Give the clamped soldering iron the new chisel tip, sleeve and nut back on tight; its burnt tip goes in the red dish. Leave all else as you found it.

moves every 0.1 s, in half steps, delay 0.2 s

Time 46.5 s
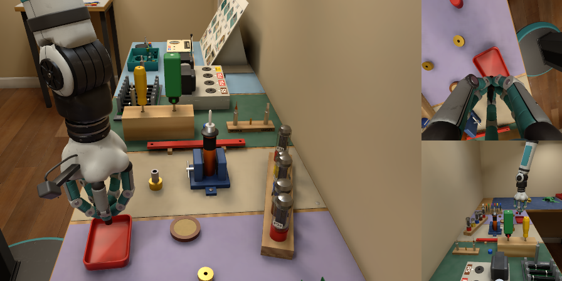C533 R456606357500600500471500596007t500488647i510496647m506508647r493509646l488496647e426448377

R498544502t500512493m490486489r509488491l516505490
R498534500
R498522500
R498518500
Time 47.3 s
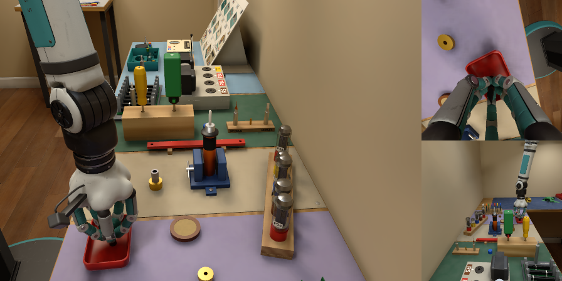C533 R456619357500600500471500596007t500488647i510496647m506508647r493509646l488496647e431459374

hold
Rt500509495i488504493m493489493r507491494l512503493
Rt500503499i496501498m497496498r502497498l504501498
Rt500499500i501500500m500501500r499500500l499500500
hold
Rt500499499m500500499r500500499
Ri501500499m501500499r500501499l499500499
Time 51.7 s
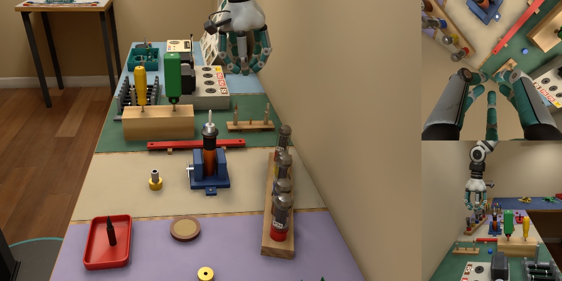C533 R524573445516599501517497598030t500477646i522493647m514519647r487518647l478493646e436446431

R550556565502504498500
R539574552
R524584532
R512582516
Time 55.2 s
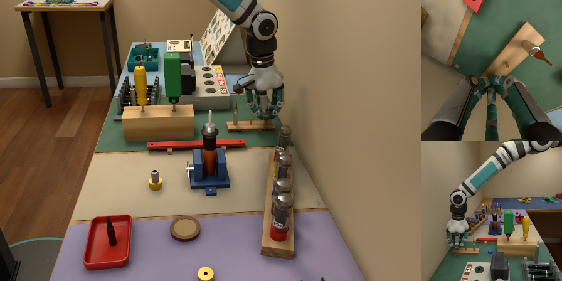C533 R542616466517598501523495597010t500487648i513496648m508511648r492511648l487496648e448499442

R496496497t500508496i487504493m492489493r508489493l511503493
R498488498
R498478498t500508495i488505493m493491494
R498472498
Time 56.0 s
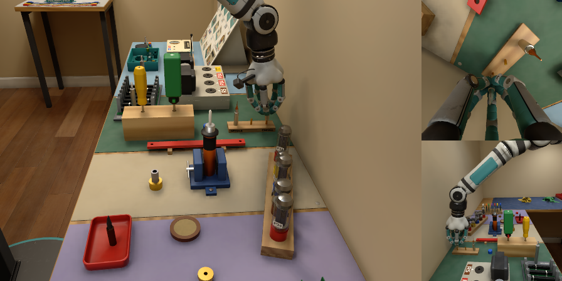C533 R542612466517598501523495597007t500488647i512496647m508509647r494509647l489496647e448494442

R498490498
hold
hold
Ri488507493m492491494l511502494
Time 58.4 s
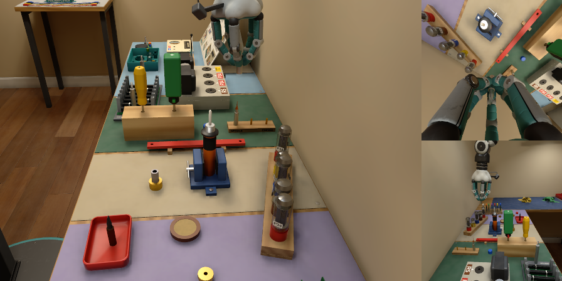C533 R515563426510599501523496597007t500488646i511496647m507509647r493509647l489496646e430437423

R448520426
R459534444
R476536468
R491528489
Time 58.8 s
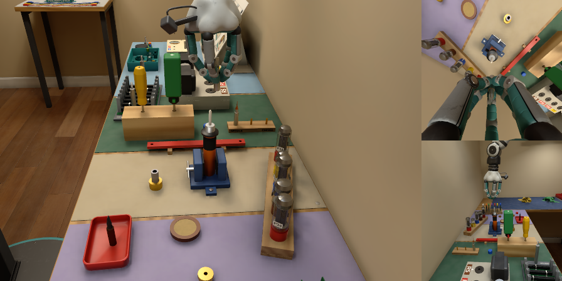C533 R503567409509600501523497597007t500488646i511496647m507509647r493509647l489496646e425432415

R496516497
R496508499
hold
hold
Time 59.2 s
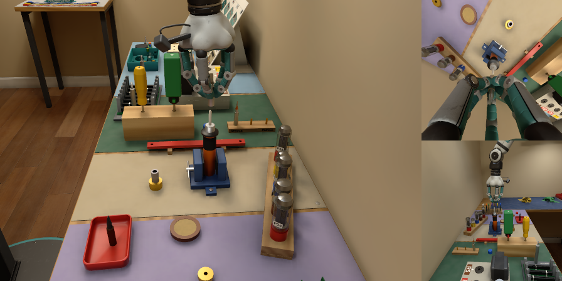C533 R501572407509600501523497597007t500488646i511496647m507509647r493509647l489496646e427434413

hold
R498504500
R498512502
R498518502
R498518500
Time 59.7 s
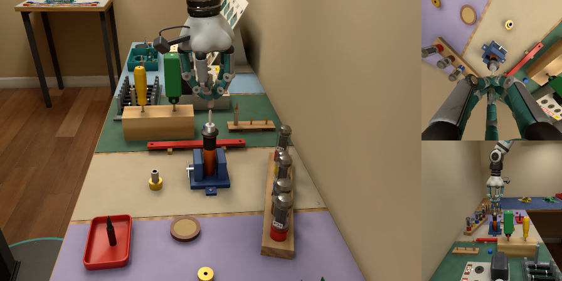C533 R501574407509600501523497597007t500488646i511496647m507509647r493509647l489496646e428435413

R498522500
R498524498
R498526498
R498524498
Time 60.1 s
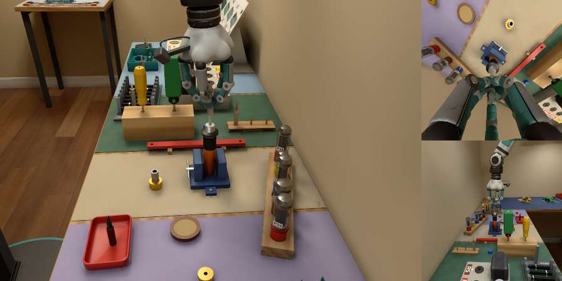C533 R501578407508600501523497597007t500488646i511496647m507509647r493509647l489496646e430437413

R498520500
R498514500t501511493r510487490
R498508500
hold
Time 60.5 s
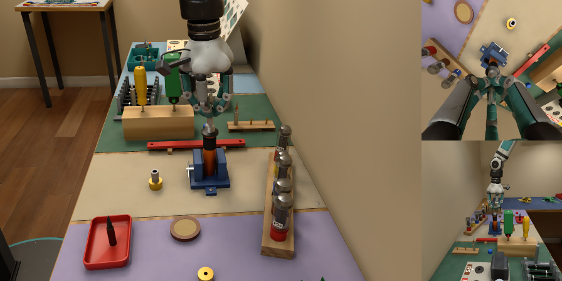C533 R501583407509600501523497597007t500488646i511496647m507509647r493509647l489496646e433440412

hold
Rt500506498i492504496m495493496r505493496l508502496
Rt500500501i499500500m500499500r500499500l501500500
Rt500499500i501500500m500501500r500501500l499500500
Rm500501499r500501499
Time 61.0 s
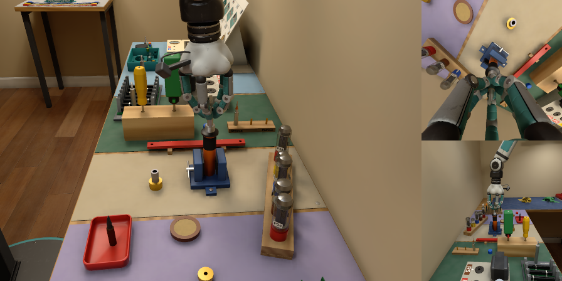C533 R501584407509600501523497597007t500488646i511496647m507509647r493509647l489496647e433441412

Rt500499499i501500499m500501499r500501499l499500499
Rr499501499
Rt500495500i505499500m503504500r497504500l495498500
Rt500492500i509497500m506508500r494508500l491497500
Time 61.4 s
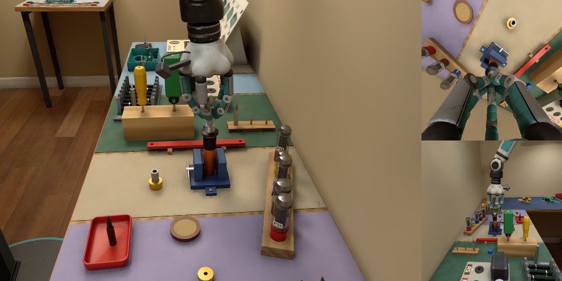C533 R501584407509600501523497597011t500486647i513496647m508511647r492511647l487496647e433441412

Rt500492500
hold
Rt500498500i502499500
Rm500501500
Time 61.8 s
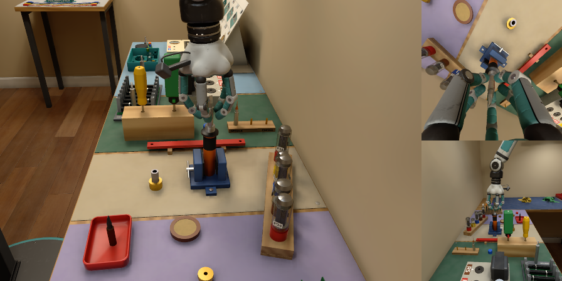C533 R501584407509600501523497597027t500478647i521493647m513517647r487517647l479493646e433441412

R498488500
R498470500
R498450500
R498434498
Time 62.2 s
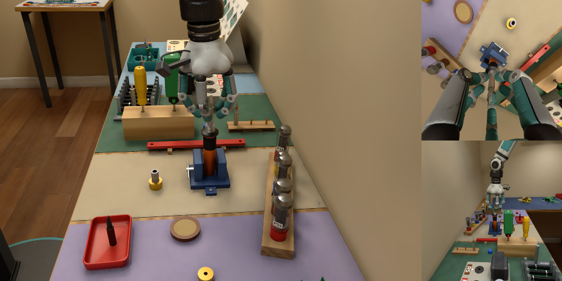C533 R501583407509600501523497597030t500477647i522493647m513519647r486519647l478493647e433441412

R490434497500498500500
R479444493500492502500
R457462488497478504500
R430476480495458503500
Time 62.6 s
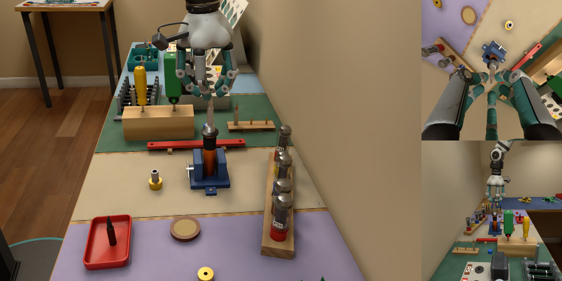C533 R500570407509600501522497598030t500477647i522493647m513519647r486519647l478493647e427433413

R414490476495444505500
R411502474497436508500
R422520477497434508500
R438540481497436506500
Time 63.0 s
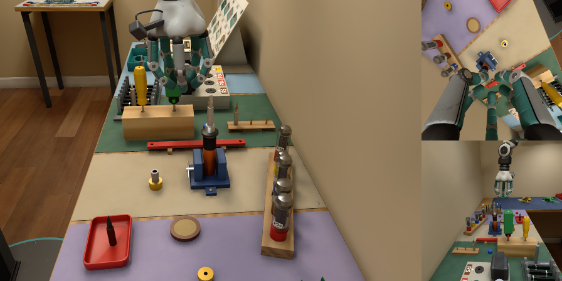C533 R485566403505600500490500599030t500477647i522493647m513519647r486519647l478493647e418426412

R454564485497436506500
R467584491497432506500
R478594495499436504500
R488600496500450500500
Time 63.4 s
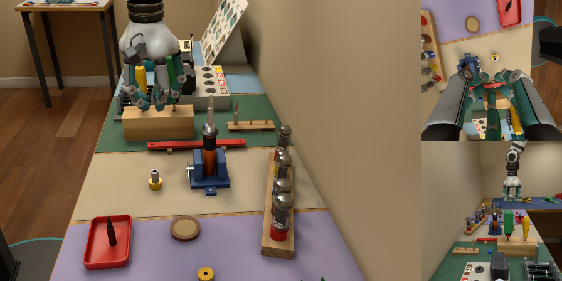C533 R473577399501600500445500583030t500477647i522493647m513519647r486519647l478493647e418426409

R494596497500468498500
R498588500
R498570500
R498548500
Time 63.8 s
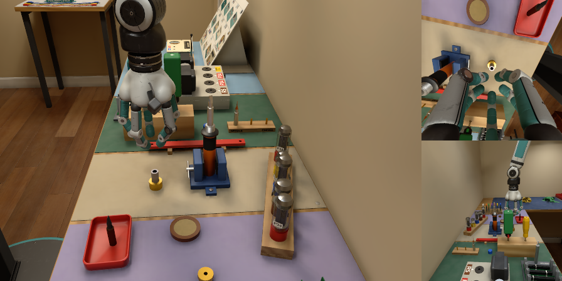C533 R471597399500600500421500561030t500477647i522493647m513519647r486519647l478493647e431439406

R498526500500500500500
R498510500
R498502500
hold
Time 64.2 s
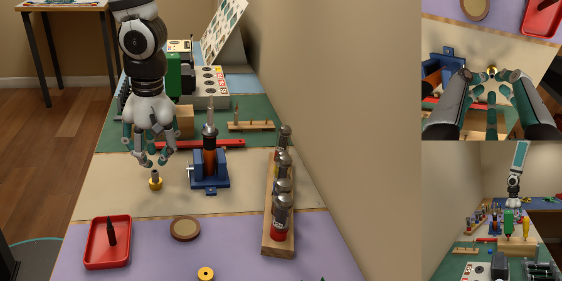C533 R471607399500600500421500561030t500477647i522493647m513519647r486519647l478493647e437448405

hold
R498514500
R498530500
R498542500
R500542498
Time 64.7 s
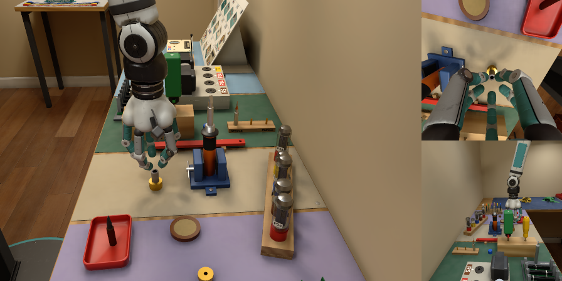C533 R471609399500600500421500561030t500477647i522493647m513519647r486519647l478493647e438450405

R498536498
R498526500
R496514499
hold
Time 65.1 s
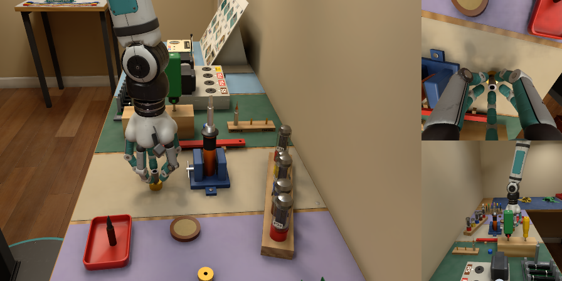C533 R471618398499600500421499561030t500477647i522493647m513519647r486519647l478493647e442457404

hold
hold
Rt500503500i496502500m498497500r502496500l503501500
Rt500505500i495502500m497496500r503495500l505502500
Rt500505500i494502500m497496500r503495500
